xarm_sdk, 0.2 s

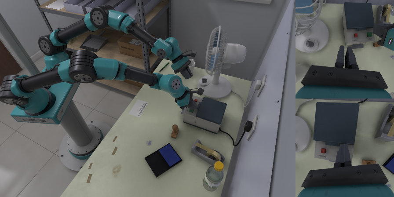R 924 -162 136, 61 -5 -79, -8 -100 0, 0. L 897 9 190, 57 -39 -73, -56 -83 1, 8. Camera 839 -784 908, -15 64 -75, 99 13 -9
right.set_servo_cartesian([924.2, -161.8, 135.8, 179.9, -37.5, -4.6])
right.set_gripper_position(0)
left.set_servo_cartesian([896.6, 9.2, 190.2, 179.5, -43.5, -33.9])
left.set_gripper_position(68)

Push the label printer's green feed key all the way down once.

right.set_servo_cartesian([927.0, -155.3, 119.8, 179.9, -37.5, -4.1])
right.set_gripper_position(1)
left.set_servo_cartesian([871.1, 33.3, 214.4, 179.4, -41.9, -34.4])
left.set_gripper_position(430)
